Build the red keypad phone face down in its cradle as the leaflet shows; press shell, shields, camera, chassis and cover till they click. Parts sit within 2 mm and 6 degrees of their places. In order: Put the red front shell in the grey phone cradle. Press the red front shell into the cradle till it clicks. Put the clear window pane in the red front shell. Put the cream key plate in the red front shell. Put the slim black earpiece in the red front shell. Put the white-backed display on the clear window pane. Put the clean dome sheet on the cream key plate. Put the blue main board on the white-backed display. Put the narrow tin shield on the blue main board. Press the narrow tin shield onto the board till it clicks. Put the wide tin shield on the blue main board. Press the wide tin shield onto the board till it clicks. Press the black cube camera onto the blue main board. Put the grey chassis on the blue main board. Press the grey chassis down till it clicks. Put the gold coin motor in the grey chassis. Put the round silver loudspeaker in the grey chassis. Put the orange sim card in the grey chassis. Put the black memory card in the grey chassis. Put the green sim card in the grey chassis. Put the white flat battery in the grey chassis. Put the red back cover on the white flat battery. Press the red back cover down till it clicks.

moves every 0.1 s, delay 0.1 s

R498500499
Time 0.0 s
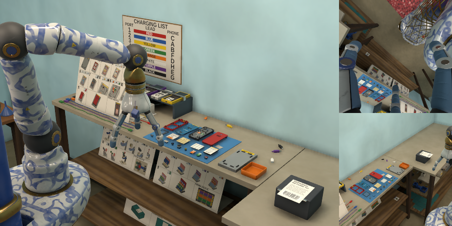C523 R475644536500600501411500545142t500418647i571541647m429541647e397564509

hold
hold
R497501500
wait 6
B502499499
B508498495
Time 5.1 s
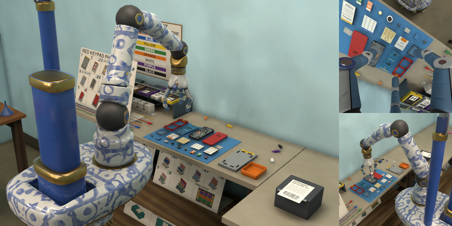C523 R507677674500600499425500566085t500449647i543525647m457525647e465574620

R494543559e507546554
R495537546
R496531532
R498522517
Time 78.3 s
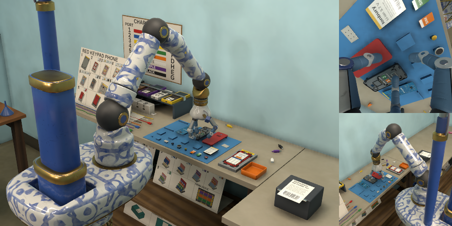C523 R527701662500600500403500525060t500462639i533519640m467519640e484582620

R465499549501501501500
R469500542
R479500528
R489500514
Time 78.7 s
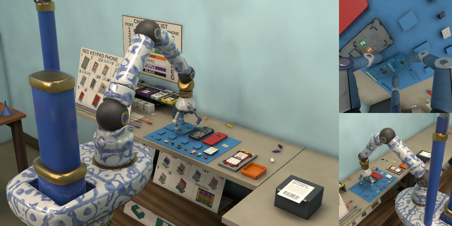C523 R514701680499600500404499526060t500462639i533519640m467519640e478585628

R496500505
hold
hold
hold
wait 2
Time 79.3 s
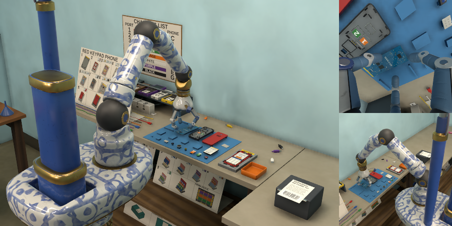C523 R513701681499600501404499526060t500462639i533519640m467519640e477585629

R500500498
hold
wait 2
R500503499
R500507499
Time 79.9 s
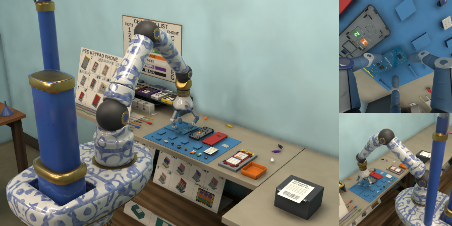C523 R513702681499600501404499526060t500462639i533519640m467519640e478586629

R500510499
R500511499
R499509499
R499506499
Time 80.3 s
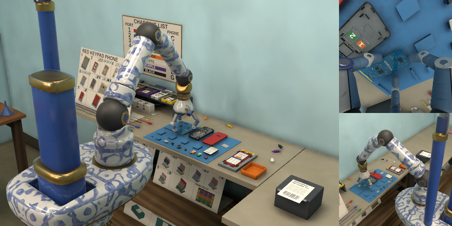C523 R514706681499600501404499526060t500462639i533519640m467519640e479588631

R499504499
R500503499
hold
hold
